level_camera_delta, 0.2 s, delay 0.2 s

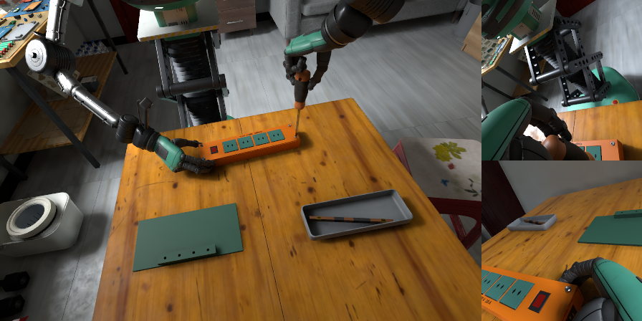R -162 532 477, 76 55 34, 40 1 -92, 68, tips 15 7 125, 24 91 125, 7 90 125, -10 43 56, -22 42 51. L 111 336 505, -8 100 -1, 65 5 -76, 23, tips 17 -29 124, 24 -65 125, 6 -68 126, -10 -43 56, -21 -38 54. Base. Camera 1237, -8 77 64, 99 10 0

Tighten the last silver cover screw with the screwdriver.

R500500500500500500486t501529497i499484500m500484498r500499500l500500500 L495500505500394499485t500474491i498512496m500516494r500500500l501500500
